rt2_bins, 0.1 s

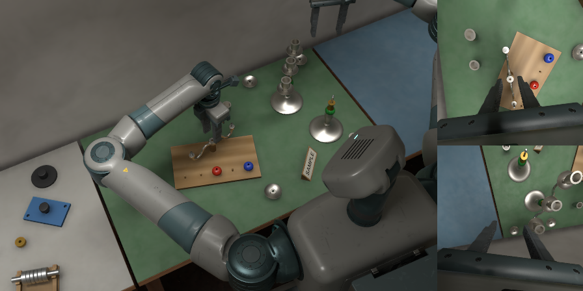R 701 -296 246, 0 0 -100, 28 96 0, 67. L 585 138 96, 0 0 -100, -95 -30 0, 39. Base. Camera -280 407 1388, 53 -17 -83, -38 -92 -5

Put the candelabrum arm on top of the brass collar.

0 128 128 128 128 128 128 121 128 128 122 128 128 128 178 128 128 128
